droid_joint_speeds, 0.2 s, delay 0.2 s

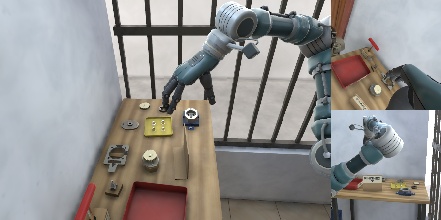R joints 34 132 -10 110 128 -67 9, 361 -378 263, 0 0 -100, 100 0 0, 96, tips 15 -12 123, 21 106 124, 4 106 125, -13 107 122, -28 104 102. Torso joints 473. Base. Camera 554 82 621, -21 -77 -60, -96 28 -3

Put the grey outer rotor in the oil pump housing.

[0.00, 0.00, 0.00, 0.00, 0.00, 0.00, 0.00, 0.06, 0.000, 0.000, 0.000, -0.015, 0.000, 0.000, 0.000, -0.165, -0.030, 0.000, -0.100, 0.005, 0.005, -0.040, 0.020, 0.000, 0.000, 0.000, 0.00]
